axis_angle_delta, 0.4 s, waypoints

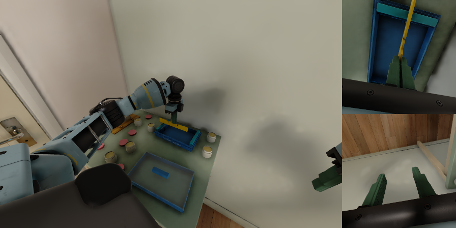R 496 -128 542, 14 4 -99, -24 97 0, 50. L 584 390 429, 0 0 -100, 99 17 0, 2. Base. Head 41 32. Camera 181 59 802, 64 56 -53, 66 -75 0

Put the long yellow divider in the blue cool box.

right position: 0.0 0.0 0.0; rotation: -0.17 0.74 -0.65 0.9
left position: 0.5 -3.6 -1.5; rotation: 0.19 0.56 0.81 0.1; gripper: 0.0
base: 0.0 0.0 0.0
head: 0.1 0.0
